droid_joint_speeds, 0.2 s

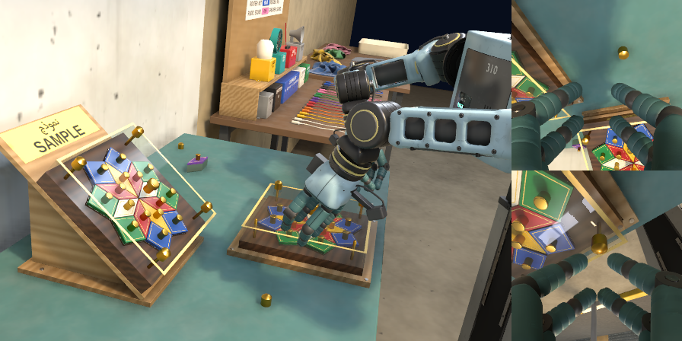R joints 55 48 -70 131 -95 82 45, 288 -53 112, -22 36 -91, -85 -53 0, 17, tips 19 -16 130, 19 18 131, -19 8 127, -19 -8 127. L joints 105 69 -115 118 -95 54 101, 484 219 140, 32 -27 -91, 63 77 -1, 26, tips 18 21 131, 19 -21 131, -19 -21 131, -19 21 131. Torso joints 714. Base. Camera 659 967 522, -11 -93 -36, -99 8 10

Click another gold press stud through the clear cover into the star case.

[0.05, 0.27, 0.24, 0.04, 0.07, -0.08, 0.48, 0.83, 0.000, -0.007, 0.005, 0.000, 0.005, 0.001, 0.000, 0.041, 0.016, 0.000, -0.041, 0.016, -0.39, -0.42, 0.05, -0.80, 0.41, -0.27, -0.95, 0.77, 0.000, 0.000, 0.000, 0.000, 0.000, 0.000, 0.000, 0.000, 0.000, 0.000, 0.000, 0.000, 0.000, 0.000, 0.000, 0.00]
